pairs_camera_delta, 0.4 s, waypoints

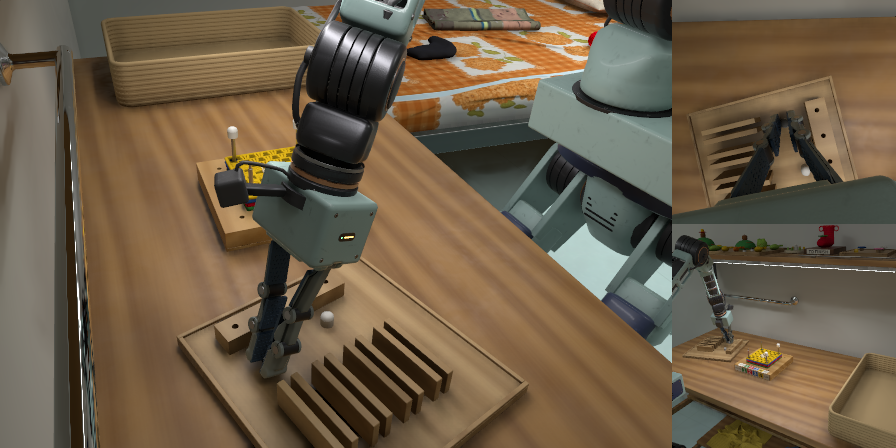R -66 124 559, -29 89 35, -63 -46 63, 14. Camera 459, 3 -82 -57

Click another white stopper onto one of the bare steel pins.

position x=-1 y=-48 z=-11 rotation rx=+0.0 ry=+0.0 rz=+0.1 grip=-14
